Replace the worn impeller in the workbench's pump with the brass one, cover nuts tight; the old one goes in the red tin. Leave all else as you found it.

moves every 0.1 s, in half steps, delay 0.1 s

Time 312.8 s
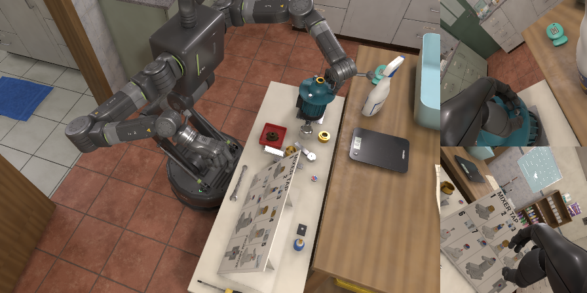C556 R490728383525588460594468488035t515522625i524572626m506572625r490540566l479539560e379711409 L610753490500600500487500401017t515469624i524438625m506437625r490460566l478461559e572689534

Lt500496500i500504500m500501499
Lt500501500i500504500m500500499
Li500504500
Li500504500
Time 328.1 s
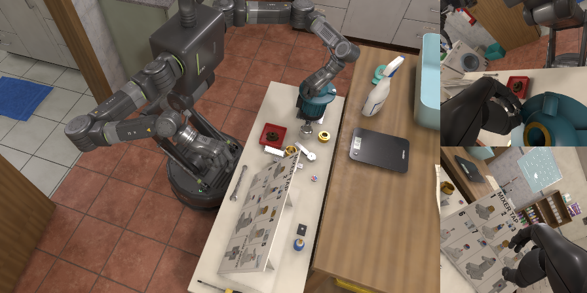C556 R490728383525588460594468488035t515522625i524572626m506572625r490540566l479539560e379710409 L584752484500600500590500543009t515467624i524442626m506443625r490458558l479459553e578707559

L501496504498368500500t500503500i499496500m500496500e490478616
L500494502498378500500t500504500i499493499m500494500r500502503l500502502e485454595
L500496502498394500500i500495499r500501505l500501504e483428566
L498496500498406500500e485422544
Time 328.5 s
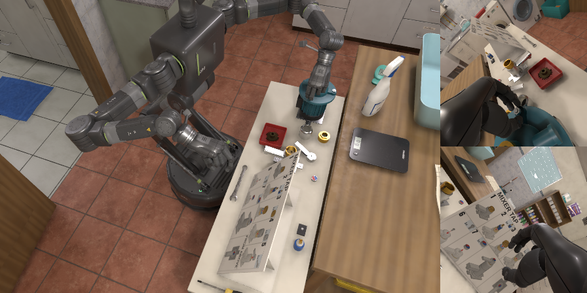C556 R490728383525588460594468488035t515522625i524572626m506572625r490540566l479539560e379711409 L584752484500600501532499595018t514470624i523437626m506437625r490459560l479460554e577703579

L500498500498414500500r500500503l500500503
L500498500498416500500r500500502
L502498502498416500500i500501500r500500502l500500502e493458495
L500498502498414500500r500500502
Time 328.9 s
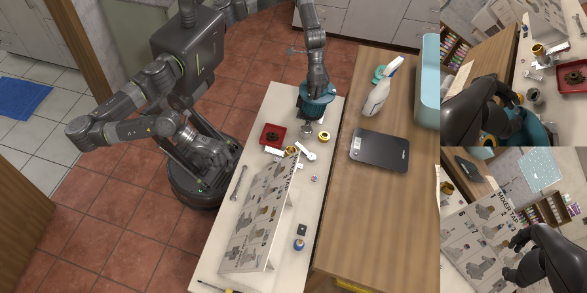C556 R490728383525588460594468488035t515522625i524572626m506572625r490540566l479539560e379711409 L584752484500600501477499597020t514471624i524435625m506436625r490459564l478460558e574692584

L500498500500410500500l500500501
L500500500500406502500r500501501e506478450
L502498498500396500500
L502500498500382500500l501501501e507476402
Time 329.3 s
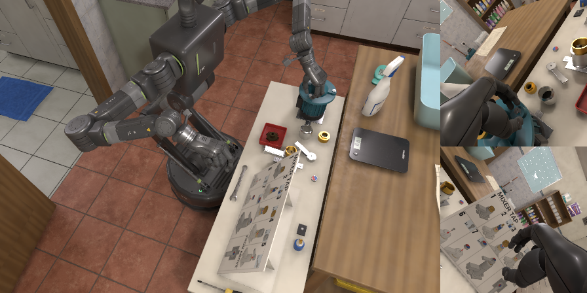C556 R490728383525588460594468488035t515522625i524572626m506572625r490540566l479539560e379710409 L584752484499600500427499568020t514471624i524436625m506436625r490460566l478460559e574686579

L502502498500370500500
L502504500500362500500e498486372
L500504502500380500500t501497501i500504500m500504500
L500500500502426498500m500505500
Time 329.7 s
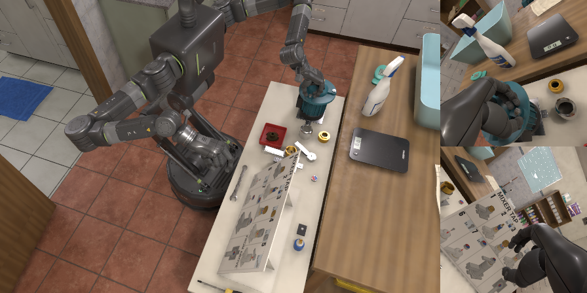C556 R490728383525588460594468488035t515522625i524572626m506572625r490540566l479539560e379710409 L584752484500600499400500492020t515471624i524436625m506436625r490460566l479461560e576683560

L500500502502470500500t500496500i500504500m500505500
Lt500495500i500505500m500505500
Lt500495500m500505500
Lt500499500i500505500m501505500
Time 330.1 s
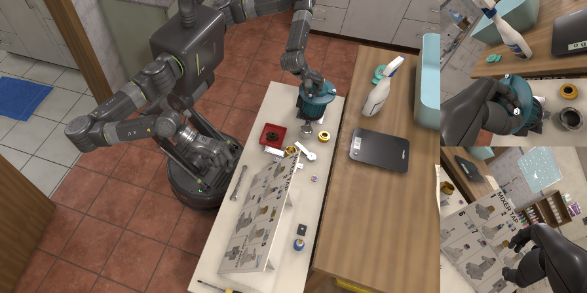C556 R490728383525588460594468488035t515522625i524572626m506572625r490540566l479539560e379710409 L584752484500600500404500470009t515466625i524442625m506443625r490460566l479461560e575683551

Lt500501500i500500499m501505500
Lt500496499i499502499m500501499
Lt500491498i499503499m499502498r500500498l500500498
Lm499501499r500500497
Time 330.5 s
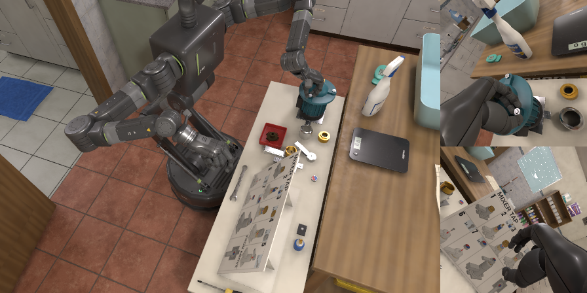C556 R490728383525588460594468488035t515522625i524572626m506572625r490540566l479539560e379710409 L584752484500600500404500471007t515466625i524442625m506445625r490460566l479461560e575683551

L500500502500518500500t501494498r500500497l500500497
L502500502500564500500r500500497
L502500502500608500500m500502499r500499498l500499498e506498600
L502498502498632502500
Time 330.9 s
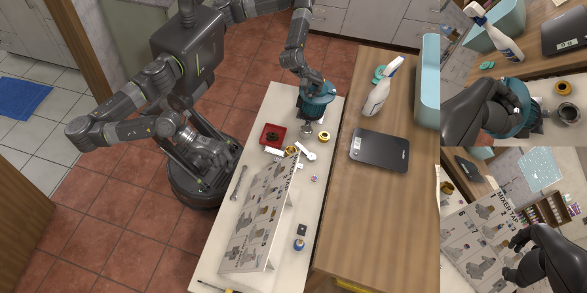C556 R490728383525588460594468488035t515522625i524572626m506572625r490540566l479539560e379710409 L584753484500600501400500494005t516465624i524443626m506445625r490460562l479461556e575683554

L502498502498632500500
L502498502498620500500t499494499i499504499r500499498l500500499e492516604
L500498502498608500500t499493499m500502499l500500498e488504577
L500498500500596500500i499505498r500499498l500499498
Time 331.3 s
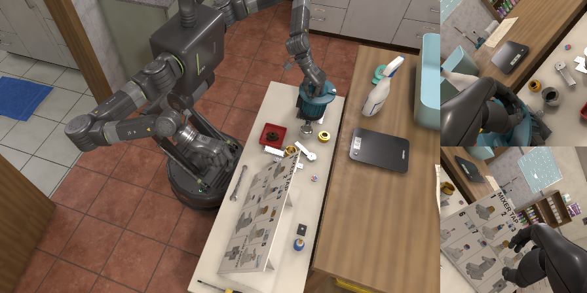C556 R490728383525588460594468488035t515522625i524572626m506572625r490540566l479539560e379710409 L584753484500600501427500569005t516464624i524442626m506445625r490459560l478460555e575685576

L500498500500588500500t499494498
L502500500498582500500r500499499
L502498500498580502500
Re500500502 L500498500498582500500e512564502
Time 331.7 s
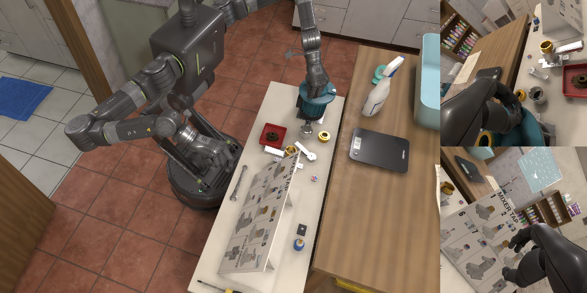C556 R490728383525588460594468488035t515522625i524572626m506572625r490540566l479539560e379710409 L584753484500600500475500597005t515464624i524443625m506445625r490458559l478459553e573687583

L500498500500586500500t500495499i499504499e516588486
L500498502500590500500t500493498e517598472
L500500502500604500500t500494498i499503499
L500500502500620500500t499496499m501502499r500501500
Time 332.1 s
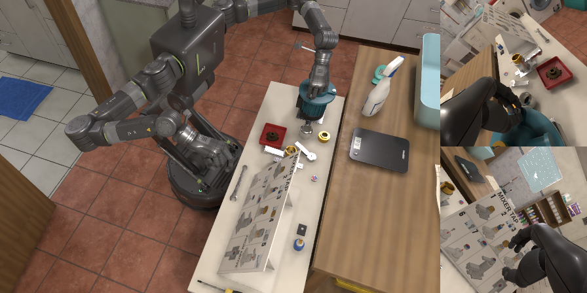C556 R490728383525588460594468488035t515522625i524572626m506572625r490540566l479539560e379710409 L584752484500600501530499595005t515464625i524443626m506445625r490458559l478459553e576701582

L500500502500632500500r500501501l501501501
L498500502500634500500
L498500502500604500500e499496403
L497500504500562500500t499494498
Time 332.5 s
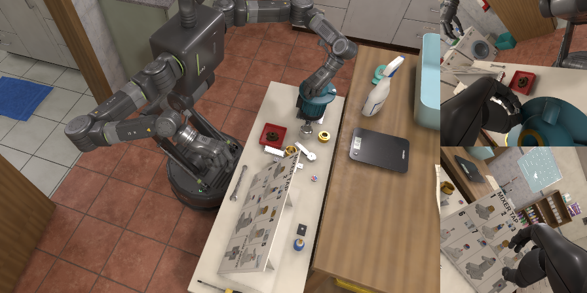C556 R490728383525588460594468488035t515522625i524572626m506572625r490540566l479539560e379710409 L584752484500600500590500543006t515465625i524443625m506445625r490459560l479460554e579708564

L499500504500524500500t499493498m500503499
Lr499499499l500499499
hold
hold
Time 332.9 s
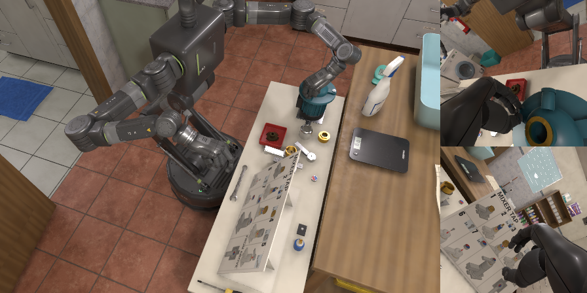C556 R490728383525588460594468488035t515522625i524572626m506572625r490540566l479539560e379710409 L584752484499600500597501526005t516465625i524443625m506446625r490458559l479459554e578707556

hold
L499498504500494498500t499496498i500502499m500501499
L499496504500480498500t500499500i500501500m500501500
L501496504500440498500t500501500i500499500m500499500
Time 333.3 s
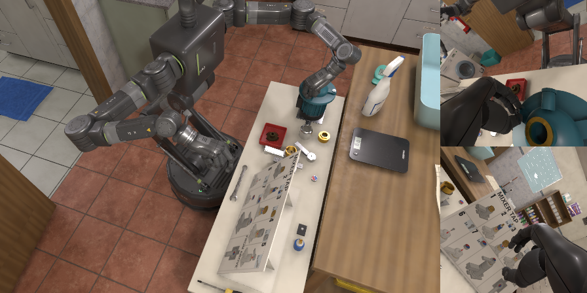C556 R490728383525588460594468488035t515522625i524572626m506572625r490540566l479539560e379710409 L584752484500600500596501528006t515466625i524444625m506446625r490458559l478459553e578707556

L501494506500398498500t500501500i500498500m500498500e500492601
L501494506500372500500t500501500i500498500m500497500
L501494504498368500500t501502500i500497500m500497500e486464615
L500496502498380500500t500505500i500494500m500493499r500500502l500500502e482440590
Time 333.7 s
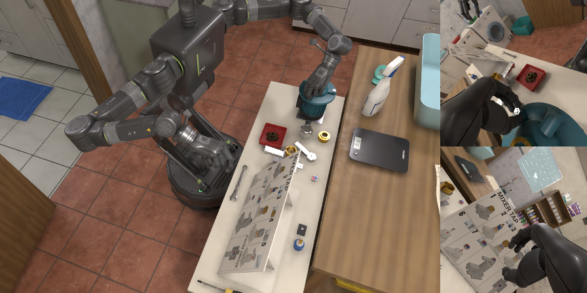C556 R490728383525588460594468488035t515522625i524572626m506572625r490540566l479539560e379710409 L584752484500600501561499579011t515467625i524441625m507442626r490458559l478459553e578706571

Re502504498 L500496502498398500500t500504500i500495500m500493499l501502503e480418560
L498498502498410500500t499502500
L500500502498416500500m500499500r500500502l500500502
L500498500498418500500l500500502
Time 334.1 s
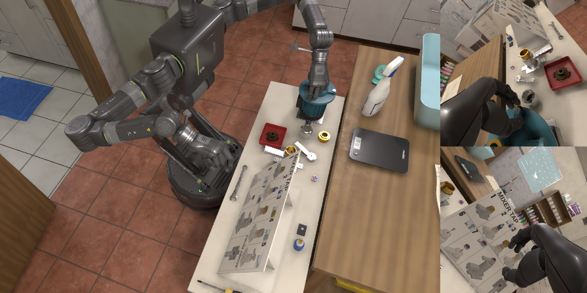C556 R490728383525588460594468488035t515522625i524572626m506572625r490540566l479539560e379711409 L584752484500600501499499600021t515471625i524436625m507435625r490458561l479461556e575693583

L502498500498418500500r500500502
L500498500498416500500r500500502l500500502
L500498500500408500500
L500498500500400500500
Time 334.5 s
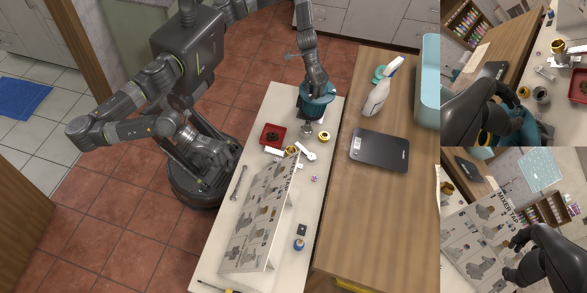C556 R490728383525588460594468488035t515522625i524572626m506572625r490540566l479539560e379711409 L584752484500600500449500586021t515471625i524436626m507435625r490458564l478460558e574688583

L502498498500390500500r500501501e509480418
L502502498500376500500l501501501
L502502498500366500500r500501501e502482371
L502502500500362500500t500497499i500501500r500501501
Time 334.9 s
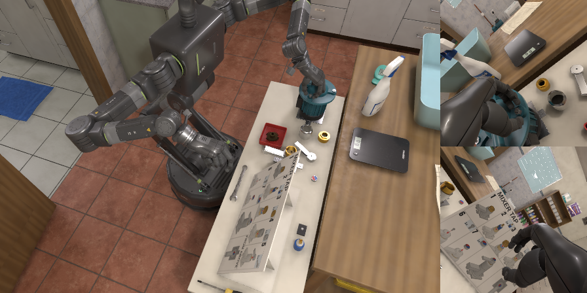C556 R490728383525588460594468488035t515522625i524572626m506572625r490540566l479539560e379711409 L584752484499600500405499530021t515471625i524436626m507435625r490459565l478461560e575685570

L500500502500390498500t500493499i500506500m500504500
L500502502502440500500
Lt500496500i500506500m500505500
L501500504t500497500i500506500m500505500
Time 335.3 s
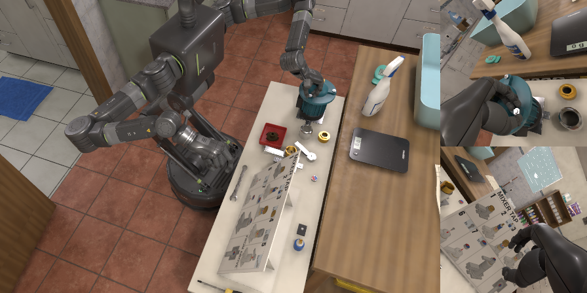C556 R490728383525588460594468488035t515522625i524572626m506572625r490540566l479539560e379711409 L584752484500600500404500471011t515466624i524441626m507439625r490460566l479461560e575684552

Lt500502500i500506500m500505500
Li500503500m500505500
Lt500501500i499501499m500503500
L500500502500500500500t501494499i499504498m500501499l500500499
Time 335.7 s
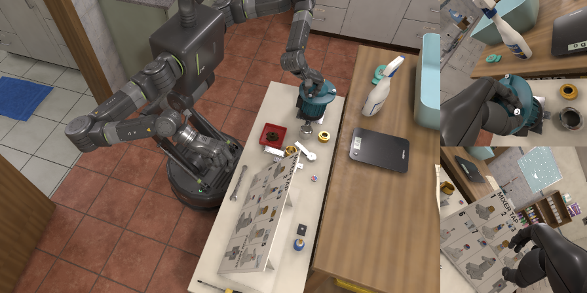C556 R490728383525588460594468488035t515522625i524572626m506572625r490540566l479539560e379711409 L584752484500600500404500471008t515468624i525445626m507444626r490460566l479461560e575684552

Lr500500497l500500498
Ll501500497
L500500502500530500500t500495499m499502499r500500497e501492522
L500500502500578500500t500496499i498504499r500499498l501499498
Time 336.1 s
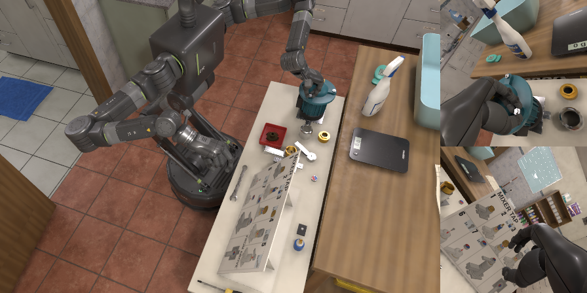C556 R490728383525588460594468488035t515522625i524572626m506572625r490540566l479539560e379711409 L584752484500600500404500471006t515465624i525445626m507443625r490460563l479461557e575685551

L502500502500618500500m500502499r500499498e505498610
L501500504500636502500
L499500504500630500500t500495498r500500498l500499498e495518619
L499500504498616500500t500494498i499505498e489508595
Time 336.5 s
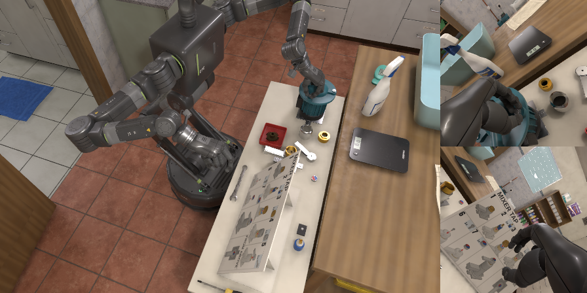C556 R490728383525588460594468488035t515522625i524572626m506572625r490540566l479539560e379711409 L584752484499600501409499543006t516466624i524445626m506444625r490459561l479460556e576684568

L500500502498604500500r500499498
L500500502500594502500t499495499m500503499l500500499
L502500502500586502500
L502500502498580502500m500502500r500500499l500500499
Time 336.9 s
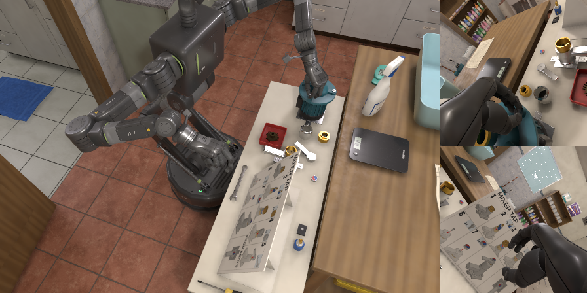C556 R490728383525588460594468488035t515522625i524572626m506572625r490540566l479539560e379711409 L584752484500600501455499589006t515464624i524445626m506443625r490458559l479459554e574686582

L502500502498580502500e507544509
L502500502500584500500m500503498e513572496
Re500498500 L502500502500588500500e515586484
L502500502500594502500e516592462
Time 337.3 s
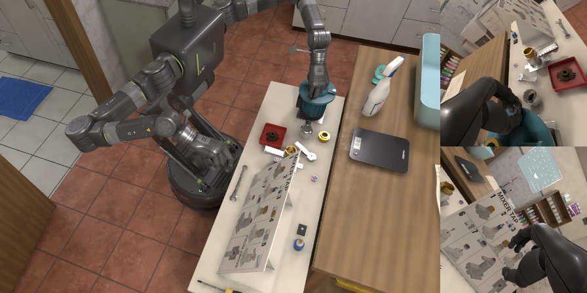C556 R490728383525588460594468488035t515522625i524572626m506572625r490540566l479539560e379711409 L584752484501600501506499600006t514465624i524445626m506443625r490458558l478459553e575694584

L502500502500608502500
L500502502500622502500
L500500502500632500500
L500500502500626500500m500502500e505500381
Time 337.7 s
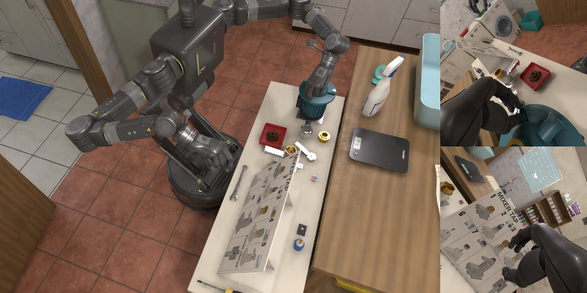C556 R490728383525588460594468488035t515522625i524572626m506572625r490540566l479539560e379711409 L584752484500600500570500572006t514465624i524445626m506443625r490458558l478459553e578707573

L500500502500590500500
L500498502500548500500t501496499i499503499
L499498504500512500500t500499500i500501500m500501500
L501496504500484498500t499500500i500499500m500499499
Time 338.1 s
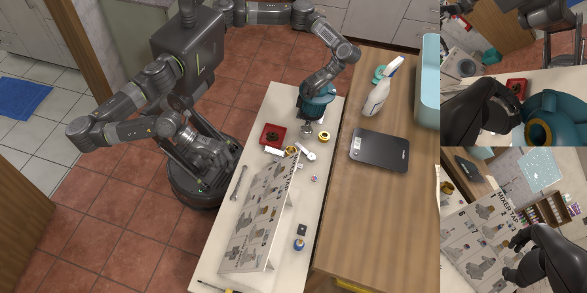C556 R490728383525588460594468488035t515522625i524572626m506572625r490540566l479539560e379711409 L584752484499600500596501528006t515466625i524445626m506443625r490458558l478459553e578707557

L501496504500438498500t500501500i500498500m500498500e502494561
L501496504500394498500t500501500i500498500m500497500
L501496504500372500500t500502500i500497500m500497500
L500496502498370500500t500505500i500493500m500495500r500500502l500500501e487470607
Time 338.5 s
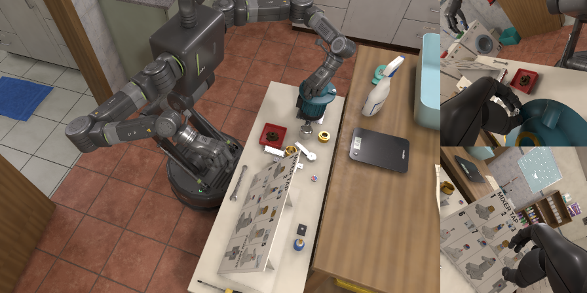C556 R490728383525588460594468488035t515522625i524572626m506572625r490540566l479539560e379711409 L584752484501600501575499566011t514467625i524442626m506440625r490458558l478459553e579707566

L500496500498384500500t501504500i500492499m500495500r500501504l500500503e482434586
L498496500496398499500i499495499m500497500r500501505e483418558
L500496500498410500500r500501505l500500503
L500500502498414502500r500501503e487446520
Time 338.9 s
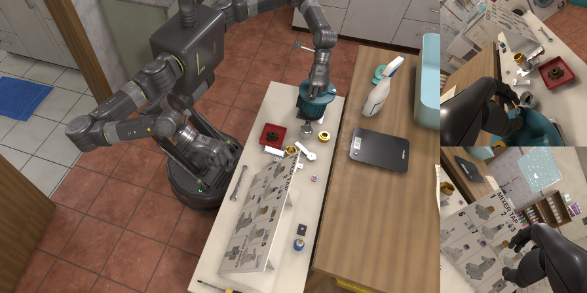C556 R490728383525588460594468488035t515522625i524572626m506572625r490540566l479539560e379711409 L584752484501600501512499599021t515471625i524435625m506435625r490459563l478459556e576697582

L500498500498418500500r500500502l500500502
L500498500500418500500i500501501l501501503e494452489
L500500500500416500500
L502498500500410500500l500501501
